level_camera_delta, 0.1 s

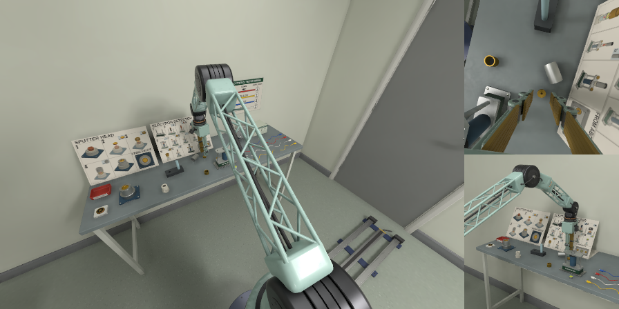R -221 711 977, 1 100 0, -61 0 79, 48. Base. Camera 776, 0 61 80, 100 0 0

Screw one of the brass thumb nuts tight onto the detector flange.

R500526500500500500500
